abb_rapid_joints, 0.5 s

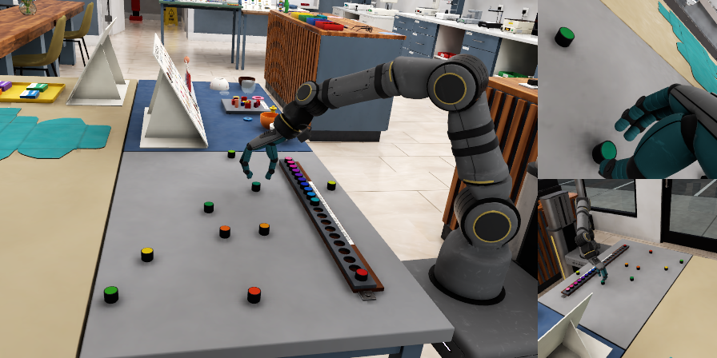R joints 26 17 -26 99 40 39 -54, 432 -320 845, 1 1 -100, 94 -35 0, 30, tips 13 18 105, 20 60 106, 6 60 106. Torso joints 363. Base. Camera 700 678 1280, -26 -88 -40, -97 25 7
MoveAbsJ [25.8,16.6,-25.8,98.6,40.5,39.2,-53.9], vmax, fine, tool0;
g_MoveTo 30.0;
Set_thumb [12.6,17.7,104.6];
Set_index [20.3,60.4,105.6];
Set_middle [5.5,60.4,105.7];
Set_torso [362.6];
Set_base [0.0,0.0,0.0];

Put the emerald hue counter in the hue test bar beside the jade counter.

MoveAbsJ [25.8,17.8,-25.7,97.8,40.6,38.4,-53.8], vmax, fine, tool0;
Set_thumb [12.3,18.1,104.7];
Set_middle [5.5,60.5,105.7];
